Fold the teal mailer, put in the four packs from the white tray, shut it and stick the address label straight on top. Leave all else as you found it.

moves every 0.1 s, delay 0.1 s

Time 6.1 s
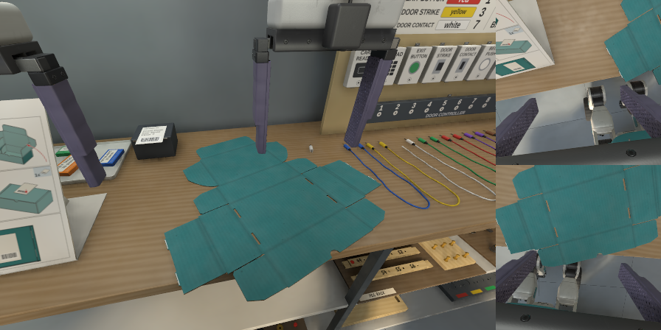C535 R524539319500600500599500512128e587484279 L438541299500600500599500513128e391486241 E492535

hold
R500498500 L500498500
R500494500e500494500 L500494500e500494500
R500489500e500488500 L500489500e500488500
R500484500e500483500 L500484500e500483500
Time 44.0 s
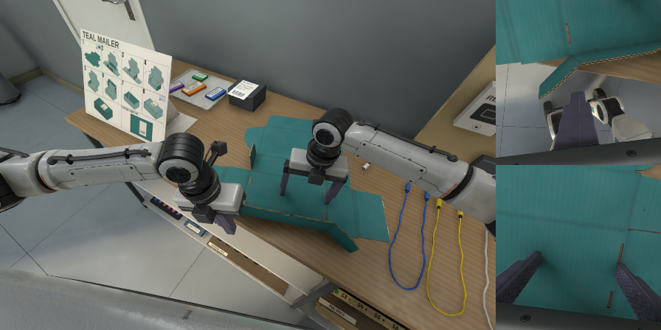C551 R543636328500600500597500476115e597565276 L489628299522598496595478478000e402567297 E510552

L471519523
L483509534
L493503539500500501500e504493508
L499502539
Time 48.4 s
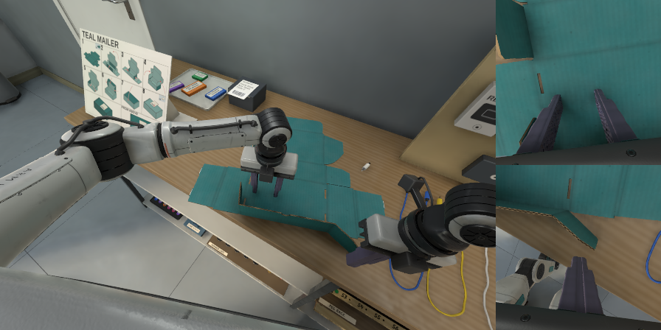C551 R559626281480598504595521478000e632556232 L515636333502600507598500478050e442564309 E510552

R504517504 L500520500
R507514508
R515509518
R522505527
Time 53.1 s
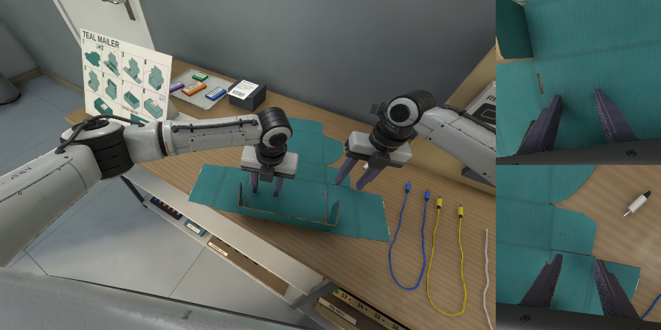C551 R576631337492600500597508478050e611560268 L515636333501600507597500478050e442563310 E510552

R501514509
R497508503
R496504503
R494504503
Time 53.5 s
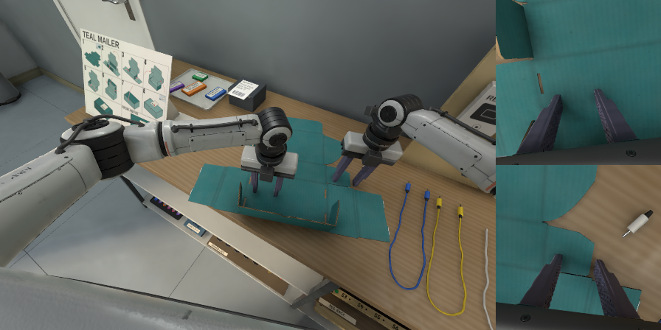C551 R577636342493600501597507477050e607562271 L515636333501600507597500478050e442563310 E510552

R492503503500500500500
R492500503
R495495503e501495501
R493490503e502492502
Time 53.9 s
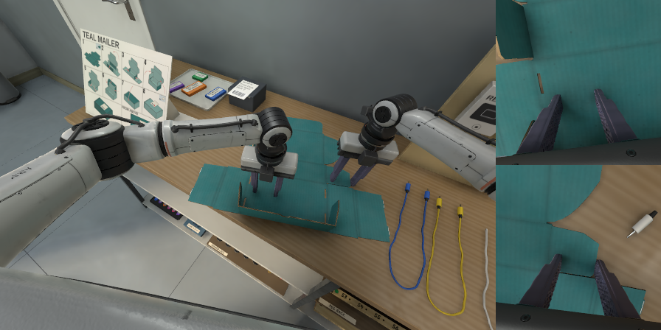C551 R575636342494600501597506477051e606562272 L515636333501600507598500478050e442563310 E510552

R492486504
R489483504
R485481505
R480481506
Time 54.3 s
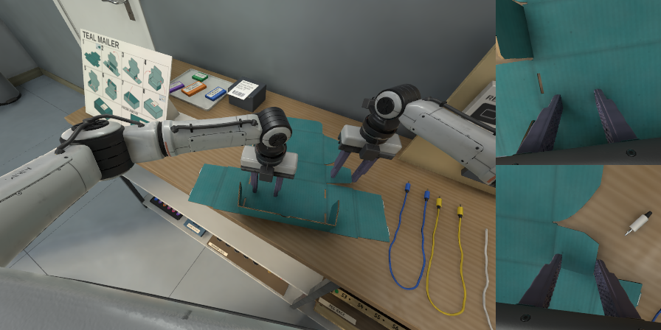C551 R574630342495600501597505477051e606559273 L515636333501600507598500478050e442563310 E510552

R476483507
R473489508
R471495508500500503500
R470501508501500506500
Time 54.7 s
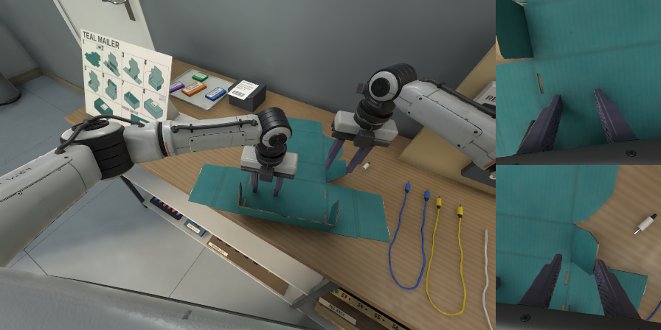C551 R566621344495600501597505477051e603556277 L515636333501600507598500478050e442563310 E510552

R471507508502499510500
R474513508502499513500
R477517507502500515500
R482522506503501515500
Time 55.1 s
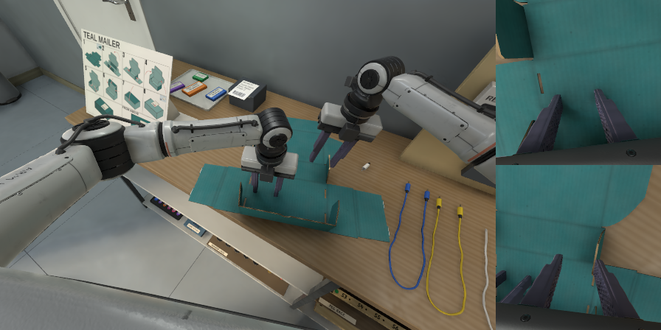C551 R554618347484599504596516478049e600557279 L516636333502600507597500478050e443564310 E510552

R487525505503501514500
R487519506503500514500
R490517504502500512500
R495516503501500507500
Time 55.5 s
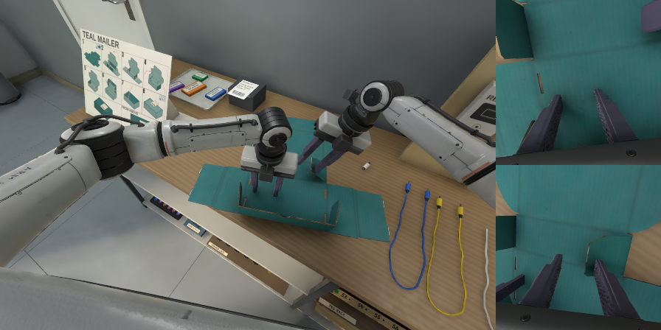C551 R546625349465593508591536479050e600564275 L515636333501600507597500478050e442563310 E510552

R497514502
R499510503
R500506502500500499500
R504493501499500494500e501488507
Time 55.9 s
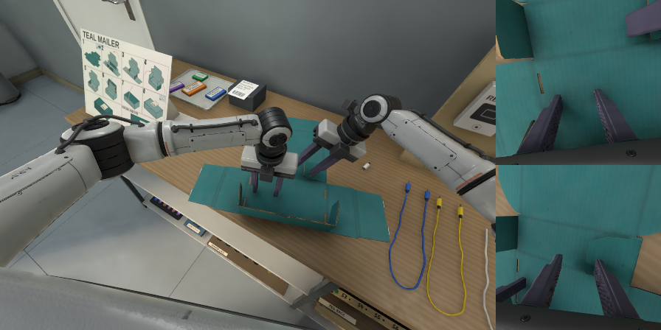C551 R545630349459591509588542479050e600568273 L515636333501600507597500478050e442563310 E510552

R508480500497500488500e499479513
R517476499496500485500
R524482497496500484500
R532493502496500485500
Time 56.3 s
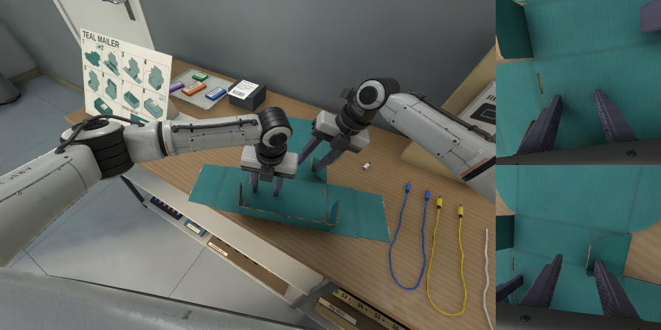C551 R548623348473596507594528478050e600561277 L516636333501600507597500478050e442563310 E510552

R534502507496500487500
R532508510496500488500
R526509510497500489500
R515508507498500493500
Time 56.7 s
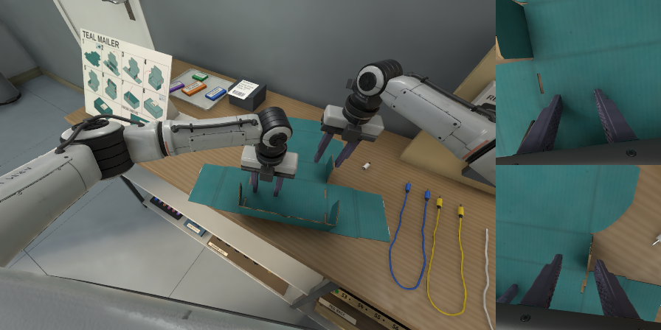C551 R562622349493600501597507477050e597555281 L515636333501600507597500478050e442563310 E510552

R505506504
R501505502
hold
hold
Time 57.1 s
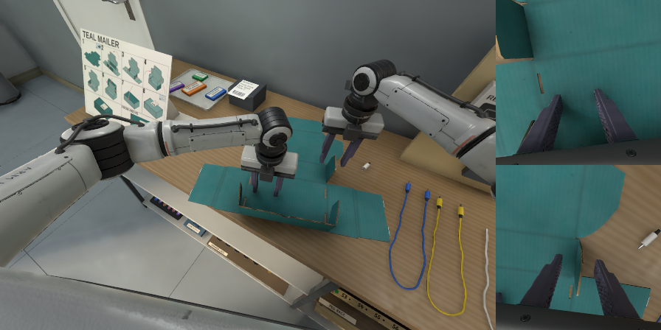C551 R565624351500600500597500477050e595555282 L515636333501600507597500478050e442563310 E510552

R501502502500500500460
R501502502500500500460
R501502502500500500460
hold
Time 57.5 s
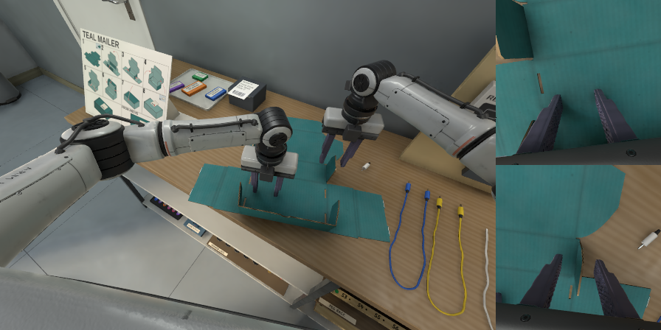C551 R565624351500600500597500477048e595555282 L515636333501600507597500478050e442563310 E510552

R500503502499500500463
hold
hold
hold
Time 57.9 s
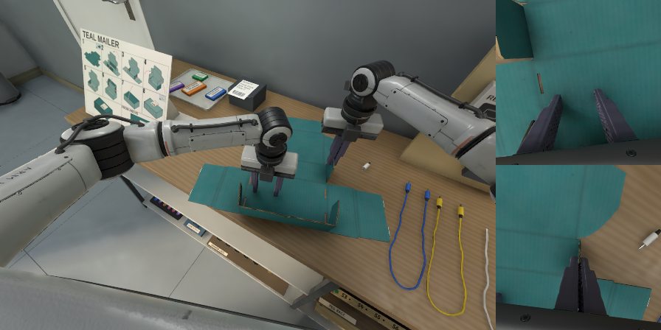C551 R565624351500600500597500477002e595555282 L515636333501600507597500478050e442563310 E510552

R501501501500500500500
R501499498
R500497494501500500500
R498494488501500500500
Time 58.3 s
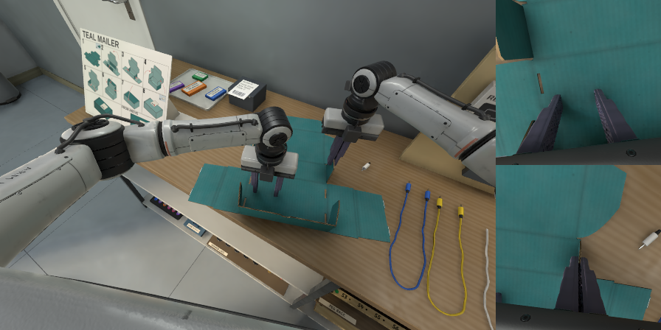C551 R565624350500600502597500477002e596555281 L515636333501600506597500477050e442563310 E510552

R496491483500500500500
R494491479499499500500
R492493476498499501500e514497491
R491496474498498501500
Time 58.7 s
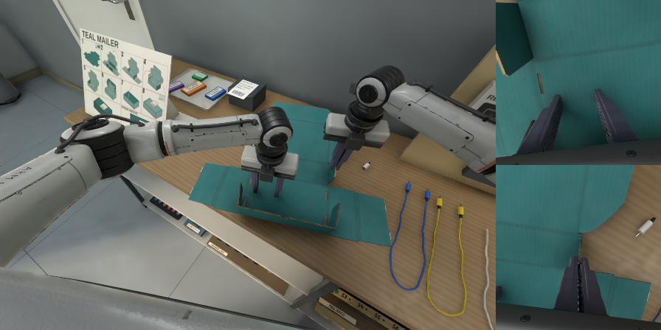C551 R565621344503600508597500475003e603556276 L516636332501600506597500475050e442563310 E510552

R490501473498497501500
R490506472498497501500
R490511471498497501500
R490517473497497500500
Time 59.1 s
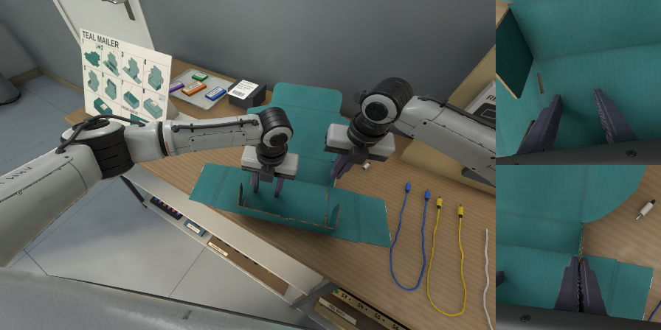C551 R563620335503599514597501474003e610557271 L516636332501600506597500475050e442563310 E510552

R491522476497497500500
R493528481497497501500
R494532486497497501500
R496534493
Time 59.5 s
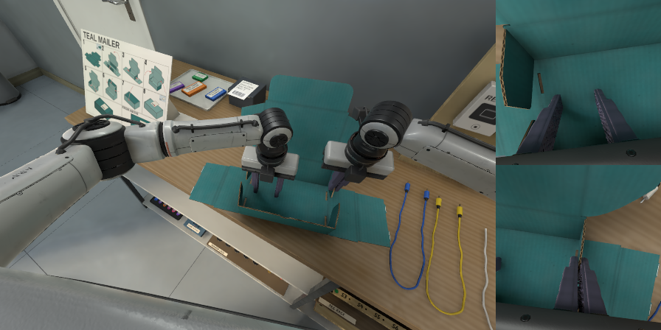C551 R561624328504598518597500475002e613560267 L516636333502600507597500475050e443564311 E510552

R498534498
R500526503 L498520501
R500520504498498501500
hold
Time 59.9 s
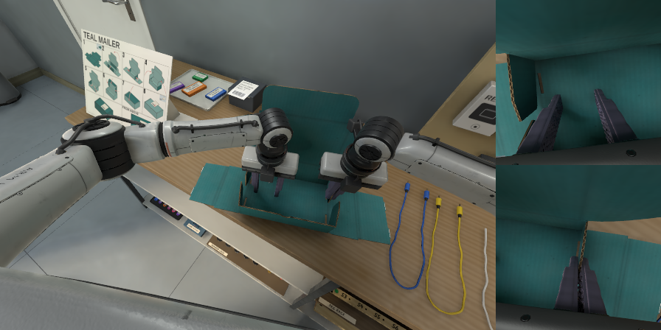C551 R560629326504598517597500476003e613562265 L516636333502600508597500477050e443564311 E510552

hold
R500517505
R500519505
hold
R501520504 L498517500499500500494
L498505500502500500500
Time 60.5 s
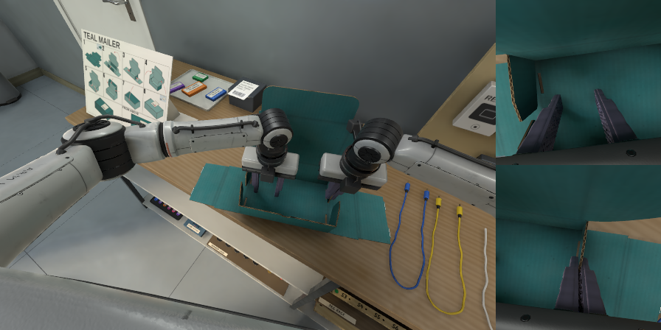C551 R560629326505598518597500476002e613563265 L516636334502600508597500477050e443564311 E510552

L498489499505501499500
R501519503 L499468498506501499500
L498453497507501499500
L492454496510501498500
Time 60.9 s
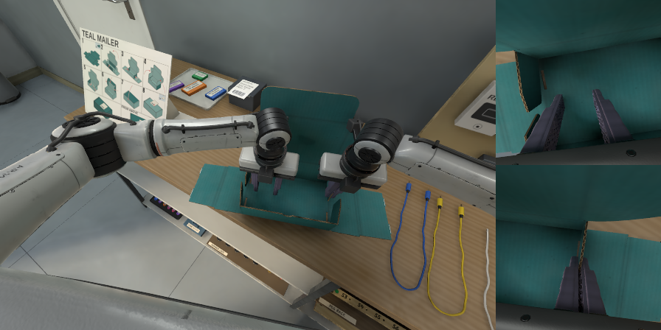C551 R560629327505598520597500477002e614562264 L516629332504599514597500477044e439561311 E510552

L485461497514500497500e475483503
L480470496517500496500e472486500
L477479495517500496500
L479491495516500497500
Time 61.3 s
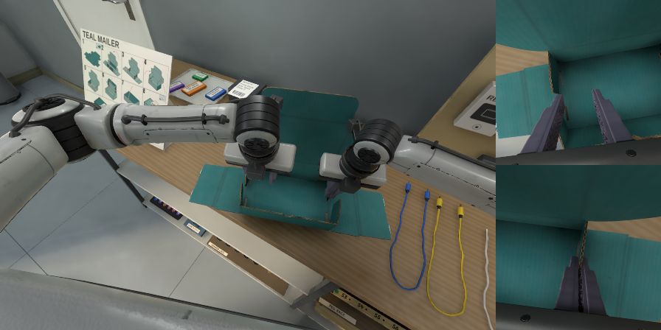C551 R560630327505598520597500477002e613563264 L510611329509593535597500476044e429555312 E510552

L483501496514499497500
L486508498513499497500
L489514502514500497500
L497525509514500497500
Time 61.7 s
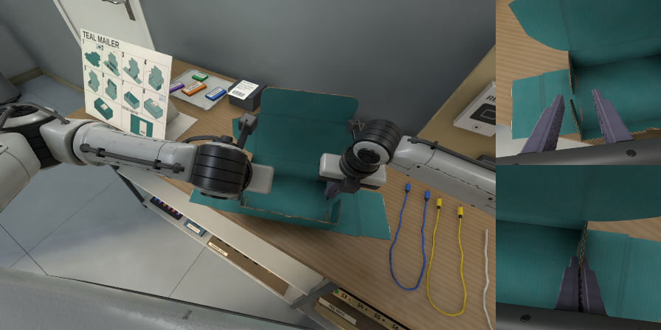C551 R560630327504598520597500477002e613563264 L501609327514582556597499476044e419557309 E510552

L503534517512500498500e500518493
L506533521507500499500
L506526520
L504519517
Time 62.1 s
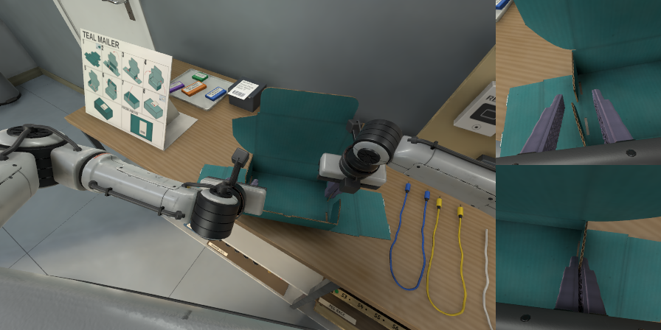C551 R560630327505598520597500477002e613563264 L501621332517571569597500476044e418564306 E510552

L503513513
L502508508
hold
hold
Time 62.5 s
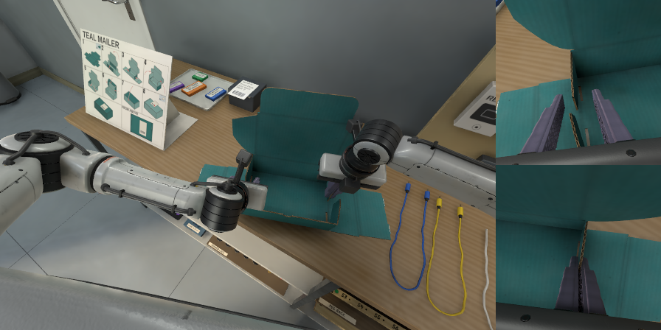C551 R560630327505598520597500477002e613563264 L502626337517571569597500476044e419565305 E510552

L501502501500500500460
L501502501500500500460
L501502502500500500460
hold
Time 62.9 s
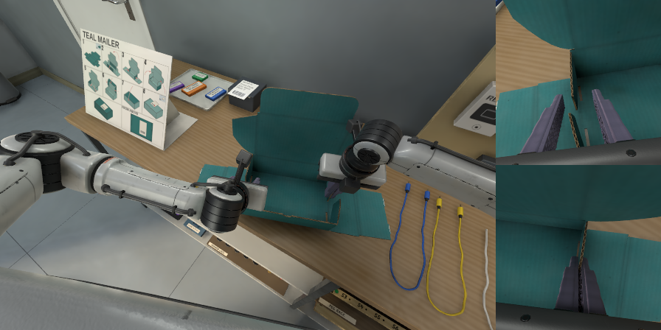C551 R560630327505598520597500477002e613563264 L502626337517570569597500476038e419566305 E510552

L500501502499500500473
hold
hold
hold
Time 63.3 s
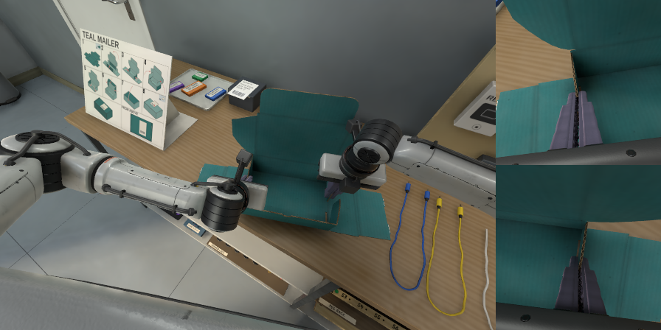C551 R559630326504598519597501477003e613563264 L502626337516570569597500477003e419565305 E510552

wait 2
L500502501
L500504501
L501507501
L501512501
